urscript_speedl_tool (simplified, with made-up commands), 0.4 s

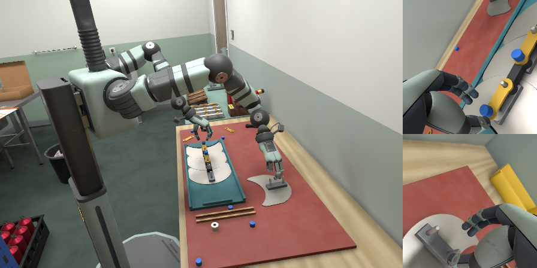R 205 554 789, 0 100 0, 19 0 -98, 37, tips 13 14 105, 20 64 106, 6 64 106, -8 34 55. L -48 540 1095, 0 100 0, -99 0 15, 29, tips 12 -18 105, 20 -59 105, 5 -60 105, -8 -34 55. Base. Camera 1434, -4 43 90, 99 10 0

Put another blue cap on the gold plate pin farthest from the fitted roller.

right: speedl(in_tool([0.001, 0.002, -0.031, 0.00, 0.00, 0.00]), a=5)
right: rq_move(137)
right: set_thumb([0.000, 0.000, 0.000])
right: set_index([0.000, 0.000, 0.000])
right: set_middle([0.000, 0.000, 0.000])
right: set_ring([0.000, 0.000, 0.000])
left: speedl(in_tool([0.000, 0.000, 0.000, 0.00, 0.00, 0.00]), a=5)
left: rq_move(164)
left: set_thumb([0.000, 0.000, 0.000])
left: set_index([0.000, 0.000, 0.000])
left: set_middle([0.000, 0.000, 0.000])
left: set_ring([0.000, 0.000, 0.000])
set_base([0.000, 0.000, 0.000])
